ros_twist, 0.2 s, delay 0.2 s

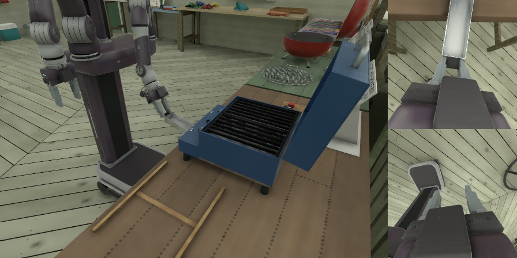R 199 -397 216, 0 1 -100, 0 -100 -1, 60. L 371 -67 43, 57 -12 -81, -21 -98 0, 31. Base. Camera 976 -799 594, -43 71 -56, 85 52 0

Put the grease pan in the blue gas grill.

right_twist: {linear: {x: 0.000, y: 0.000, z: 0.000}, angular: {x: 0.00, y: 0.00, z: 0.00}}
right_gripper: {position: 0.060}
left_twist: {linear: {x: 0.003, y: 0.029, z: 0.000}, angular: {x: 0.00, y: 0.00, z: 0.00}}
left_gripper: {position: 0.021}
cmd_vel: {linear: {x: 0.000, y: 0.000}, angular: {z: 0.00}}
